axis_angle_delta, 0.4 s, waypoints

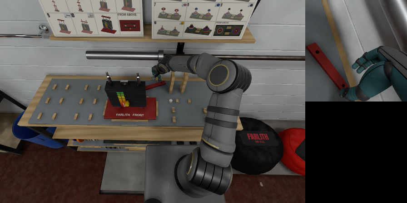R 594 134 155, 1 -11 -99, 88 47 -5, 43, tips 12 12 105, 17 67 106, 3 67 105. Base. Head 0 57. Camera 15 164 787, 54 0 -84, 0 -100 0

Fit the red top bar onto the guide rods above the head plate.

position: 1.5 -0.7 -4.1; rotation: 0.67 0.01 -0.74 9.0; thumb: 0.0 0.0 0.0; index: 0.0 0.0 0.0; middle: 0.0 0.0 0.0
base: 0.0 0.0 0.0
